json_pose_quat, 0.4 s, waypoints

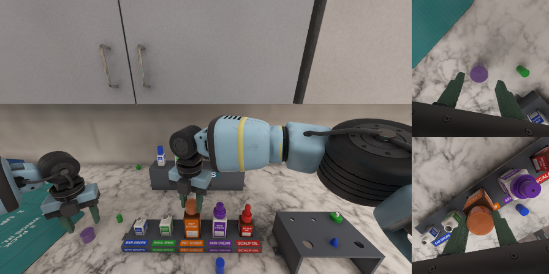R 518 43 136, 0 -1 -100, -37 -93 0, 40. L 512 383 68, 1 0 -100, 49 -87 1, 53. Base. Camera 199 0 471, 94 0 -34, 0 -100 0
{"right": {"position": [0.518, 0.043, 0.136], "rotation": [0.003, 0.982, -0.188, 0.001], "gripper": 0.040}, "left": {"position": [0.512, 0.383, 0.068], "rotation": [0.001, 0.967, 0.253, 0.006], "gripper": 0.053}, "base": [0.000, 0.000, 0.000]}

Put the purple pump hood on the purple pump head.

{"right": {"position": [0.518, 0.043, 0.137], "rotation": [0.003, 0.983, -0.184, -0.003], "gripper": 0.058}, "left": {"position": [0.511, 0.383, 0.068]}}
